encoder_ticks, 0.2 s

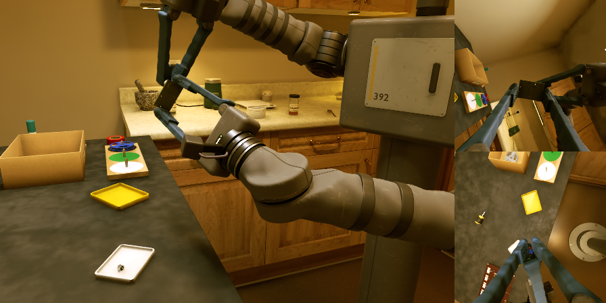R joints 117 31 -98 87 -137 136 90, 583 -226 282, 16 -31 -94, -99 -5 -15, 6. L joints 55 8 -56 70 -35 48 -45, 596 -197 251, 2 -93 35, -42 32 85, 48. Camera 940 292 345, -66 -69 -30, -72 69 1
3375,2405,938,3043,487,3594,3068,6,2679,2136,1412,2846,1645,2590,1539,48

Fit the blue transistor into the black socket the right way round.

3377,2409,938,3043,490,3593,3063,3,2683,2132,1410,2849,1644,2578,1546,39
